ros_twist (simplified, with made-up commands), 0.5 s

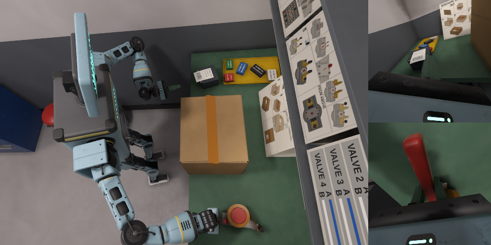R 427 -603 898, 21 -6 -98, 27 96 0, 22. L 422 171 994, 100 -2 -6, -5 -86 -51, 0. Base. Camera 422 -612 2171, -2 42 -91, 96 -24 -13

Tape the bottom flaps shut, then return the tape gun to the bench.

right_twist: {linear: {x: 0.001, y: 0.000, z: -0.032}, angular: {x: 0.00, y: 0.01, z: 0.00}}
right_gripper: {position: 0.000}
left_twist: {linear: {x: 0.000, y: 0.000, z: 0.000}, angular: {x: 0.00, y: 0.00, z: 0.00}}
left_gripper: {position: 0.000}
cmd_vel: {linear: {x: 0.000, y: 0.000}, angular: {z: 0.000}}
